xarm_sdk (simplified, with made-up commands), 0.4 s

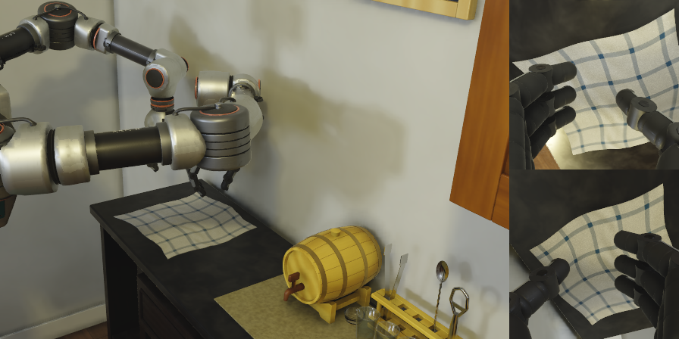R 577 -100 1063, 0 0 -100, -95 31 0, 40, tips 0 -31 144, 23 26 146, 0 26 146, -23 26 146. L 565 127 1041, 0 0 -100, 95 -31 0, 35, tips 0 29 144, 23 -24 146, 0 -24 146, -23 -24 146. Base. Camera -109 -1244 1685, 53 75 -40, 83 -56 4
right.set_servo_cartesian([576.9, -99.9, 1062.5, 179.8, -0.1, -107.8])
right.set_gripper_position(268)
right.move_thumb(0.0, -31.5, 144.5)
right.move_index(23.0, 25.9, 146.4)
right.move_middle(0.0, 25.9, 146.4)
right.move_ring(-23.0, 25.9, 146.4)
left.set_servo_cartesian([565.2, 127.0, 1040.8, -179.9, -0.2, 71.9])
left.set_gripper_position(236)
left.move_thumb(0.0, 29.0, 143.9)
left.move_index(23.0, -23.8, 145.6)
left.move_middle(0.0, -23.8, 145.6)
left.move_ring(-23.0, -23.8, 145.6)
base.move(0.0, 0.0, 0.0)

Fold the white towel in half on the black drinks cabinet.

right.set_servo_cartesian([583.6, -85.5, 1003.5, 180.0, 0.0, -91.9])
right.set_gripper_position(246)
right.move_thumb(0.0, -28.2, 144.7)
right.move_index(23.0, 27.2, 146.9)
right.move_middle(0.0, 27.2, 146.9)
right.move_ring(-23.0, 27.2, 146.9)
left.set_servo_cartesian([563.7, 127.2, 998.5, -179.9, -0.2, 87.9])
left.set_gripper_position(256)
left.move_thumb(0.0, 29.0, 144.9)
left.move_index(23.0, -26.8, 146.6)
left.move_middle(0.0, -26.8, 146.6)
left.move_ring(-23.0, -26.8, 146.6)
base.move(0.1, 0.0, 0.0)
